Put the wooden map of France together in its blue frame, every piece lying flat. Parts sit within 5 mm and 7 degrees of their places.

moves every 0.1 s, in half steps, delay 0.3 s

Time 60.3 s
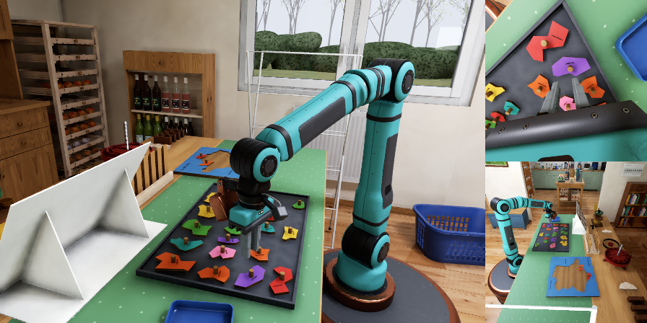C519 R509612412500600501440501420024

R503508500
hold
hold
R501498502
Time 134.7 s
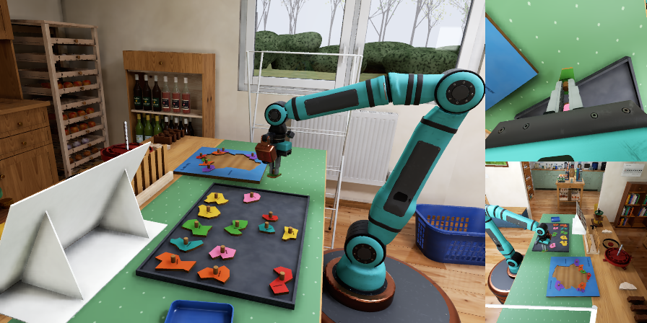C519 R533612545500600499582499443010

R440498625503542500500
R439498627503542500500
R438498626502542501500
R438498624502542501500
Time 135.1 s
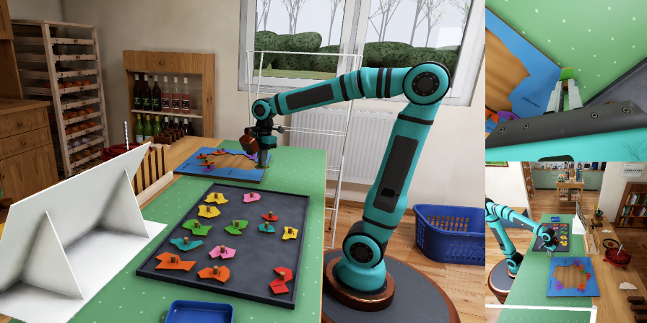C519 R522612567500600499565500424010

R437500623500542500500
R438500623502544501500
R439500624502542501500
R439498623502542501500
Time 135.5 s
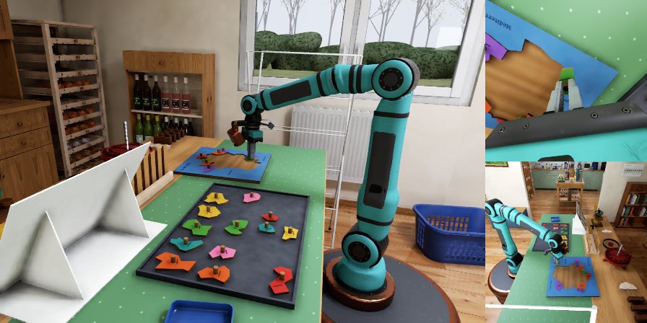C519 R511612589500600499543500410010

R437496624502542500500
R438498621502542500500
R446502610502542500500
R454504594502540500500
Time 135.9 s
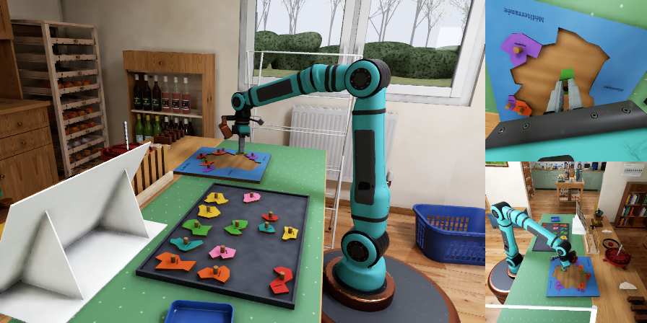C519 R500612611500600499519500402010

R464508570502536500500
R473510550500528500500
R484514530500518500500
R493516517500510500500
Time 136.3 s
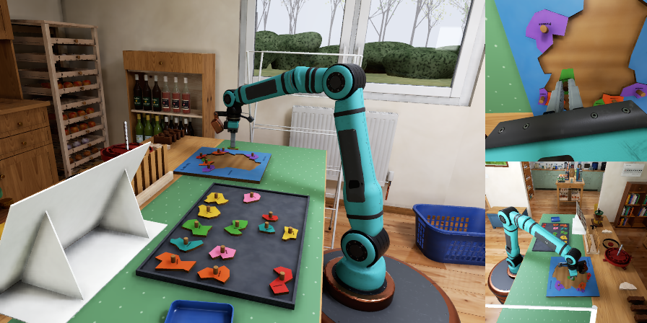C519 R490612631500600500493500400010

R497514507
R500510500
hold
hold
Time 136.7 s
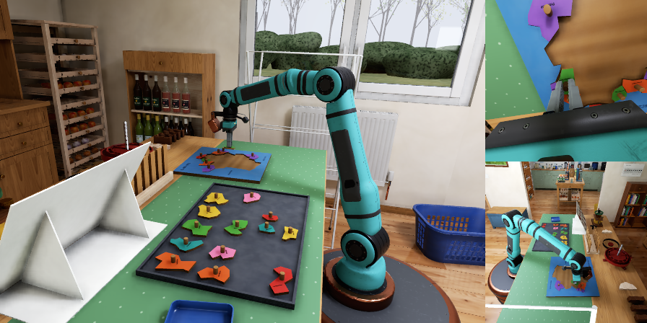C519 R486615638500600499480500402010

R502498498
hold
hold
hold
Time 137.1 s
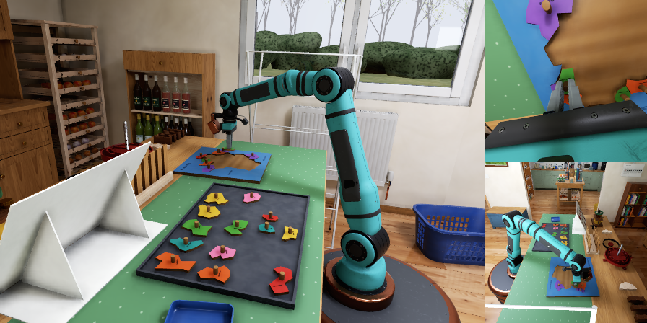C519 R486617639500600500479500402010

hold
R503496497
hold
hold
R502496498
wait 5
R501506496
R501516496500502500500
R501522496
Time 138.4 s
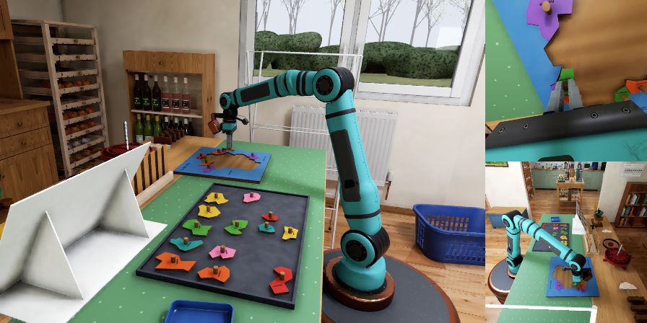C519 R486617638500600500479500402010

R502522498
R502516498
R502512498
R502510498
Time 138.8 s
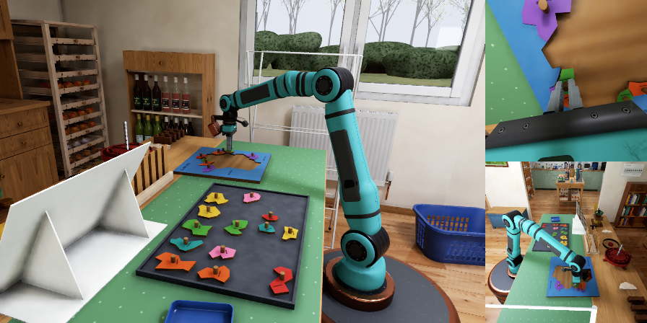C519 R486620638500600499478500402010

R502508500
R502508500
R502506502
R500504502
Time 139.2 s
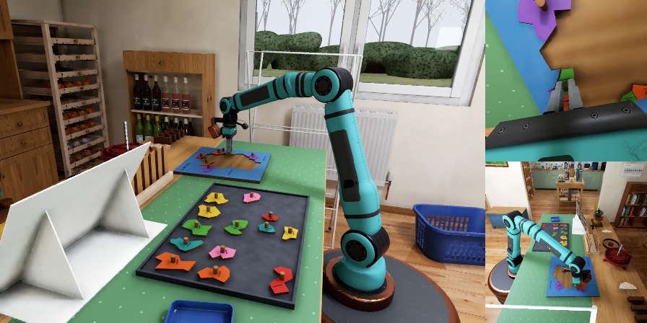C519 R486623638500600500478500402010

hold
hold
hold
R502498498500500500514
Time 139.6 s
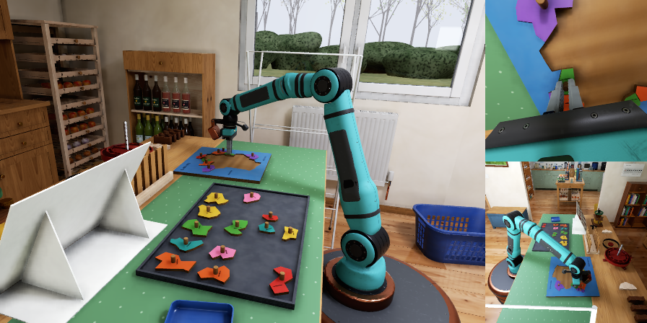C519 R486624639500600499478500402010

hold
hold
hold
R502496500
R502492500
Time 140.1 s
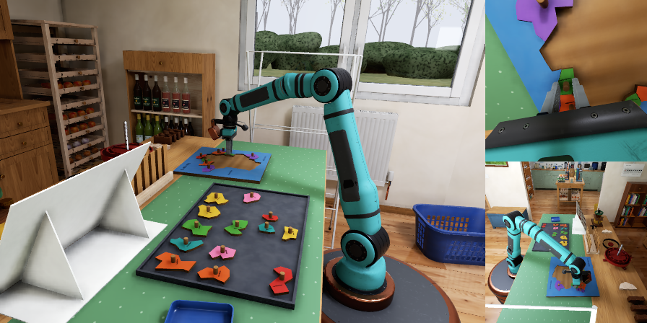C519 R486624639500600499478500402024

R502484498
R501468496
R500456490
R500448473
R500450453500502500500
R498456425
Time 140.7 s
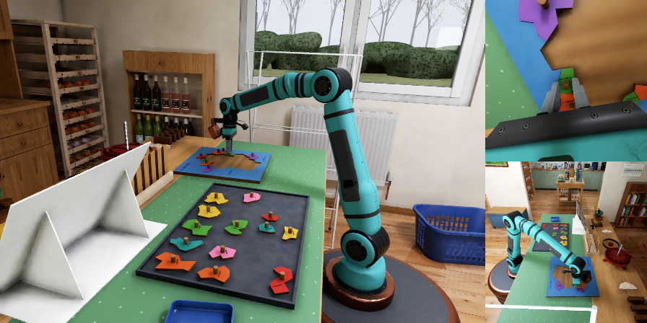C519 R486622639500600499478499402024

R497466402500504500500
R496476386500504500500
R496484378500504500500
R496490373500504500500
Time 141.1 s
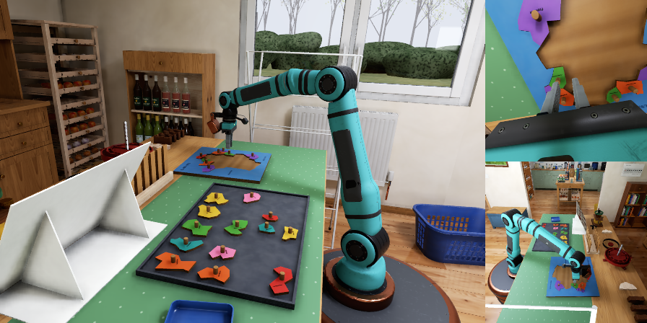C519 R486614632500600499478500403024

R495494373500504502500
R497496373500504502500
R496496373500504500500
R495496373498504501500
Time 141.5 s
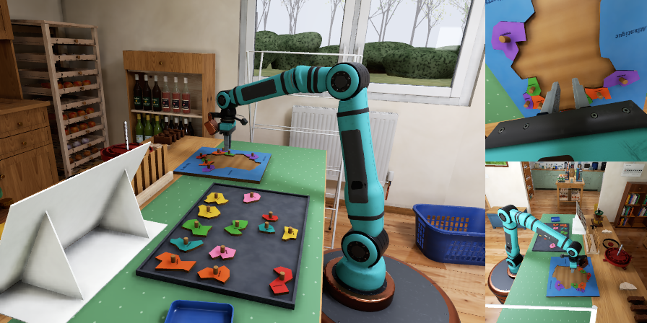C519 R485611612501600500475500403024

R494498373498504501500
R495496373
R497498372500504500500
R496496372
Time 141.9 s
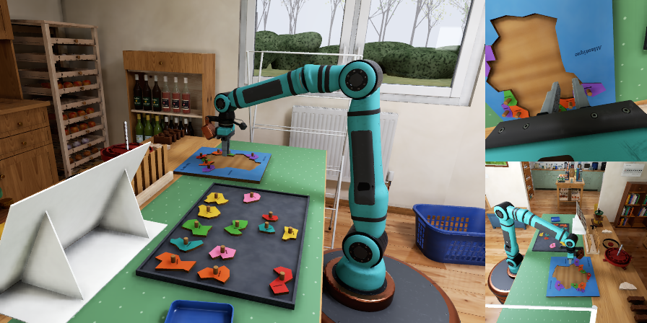C519 R484611590500600500473500404024

R496498372500504500500
R495498372498504501500
R495498374498504501500
R496498373498504501500
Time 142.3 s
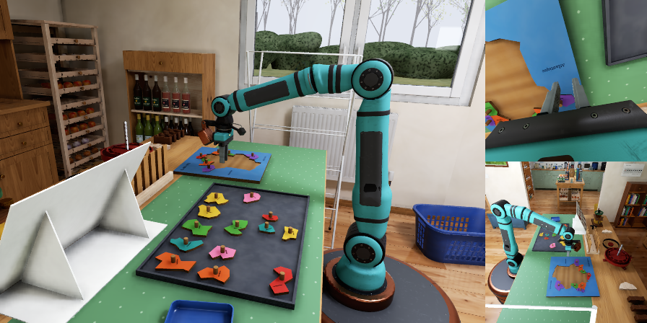C519 R483611568500600501471501404024

R497496373498504501500
R496496373
R494498375498504501500
R495500386
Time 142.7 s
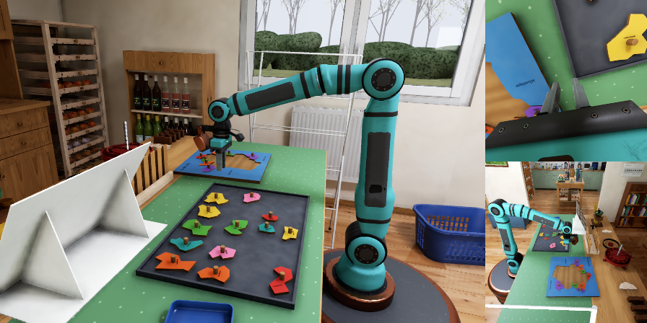C519 R482611545500600501469501405024

R496504398500504500500
R497508420
R497512439498504501500
R500516464498502501500
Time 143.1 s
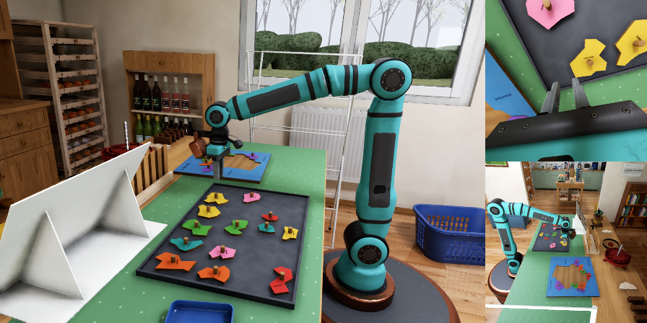C519 R481611524500600500467500406024

R501516478
R501514491
R500512496
R502506499
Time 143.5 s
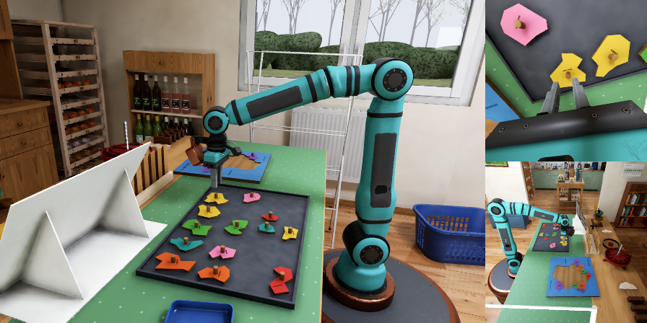C519 R480614512500600501465500406024

hold
hold
hold
hold
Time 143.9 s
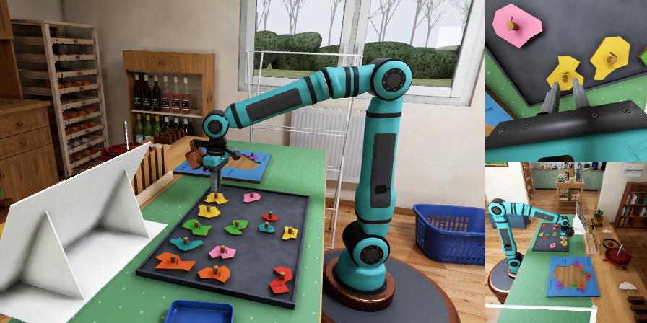C519 R480616511500600500465500406024

R501498502
R501500504
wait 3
R503510501
R503522501
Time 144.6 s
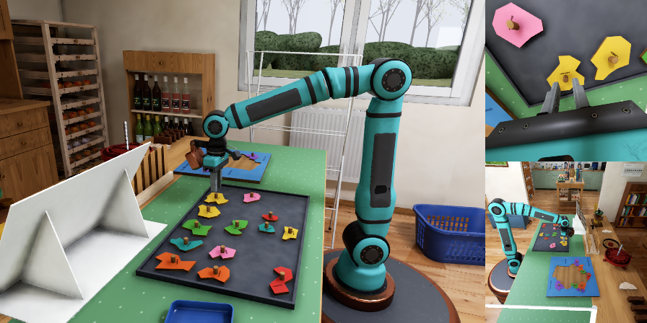C519 R480616511500600500465500406024

R503532501
R503532501
R503526501
R502520499
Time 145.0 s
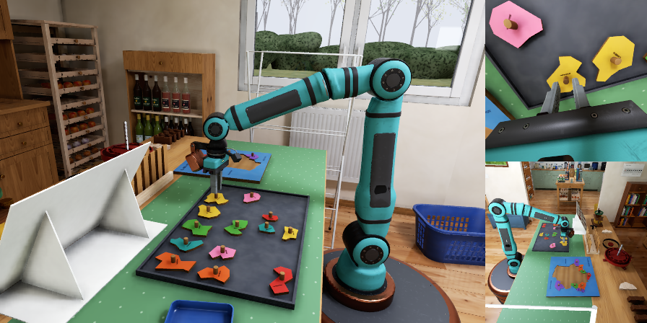C519 R480619511500600500465500406024

hold
hold
hold
hold
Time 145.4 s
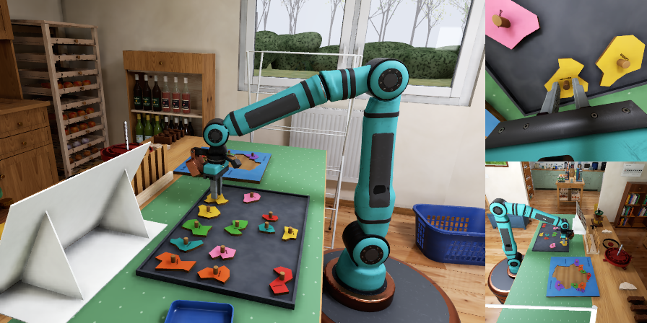C519 R480624511500600500465500406024

R501498502500500500476
hold
hold
hold
R502496499
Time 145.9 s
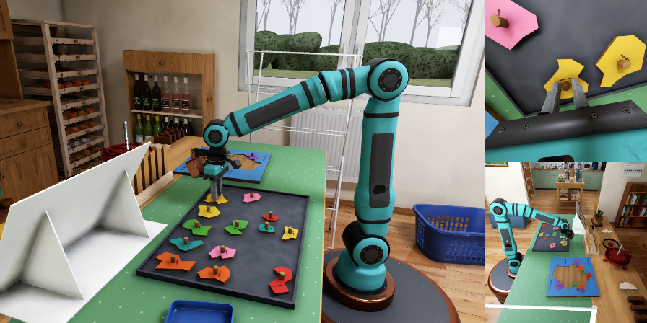C519 R480624511500600500465500406012

R502490499
R503478501
R504462505
R504452516
R508452533500498500500
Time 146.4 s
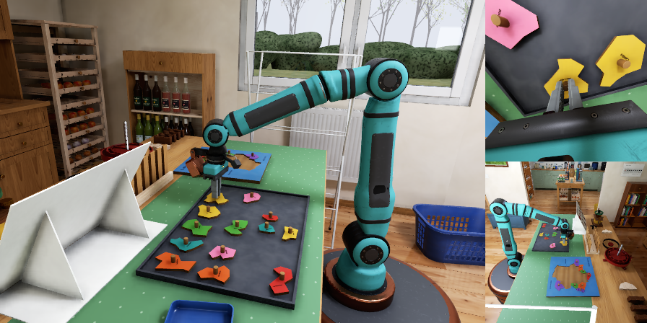C519 R480623511500600500465500406010

R511458558
R516464584500496500500
R519472606500496500500
R523482622500496500500
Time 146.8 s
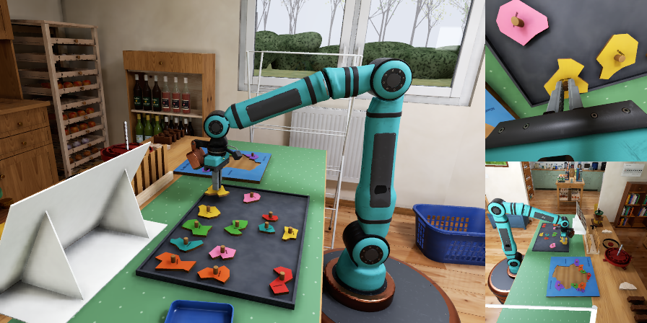C519 R481616515500600500466500406010

R524490629500496500500
R524494631502496499500
R524496631503496501500
R525498631503496501500
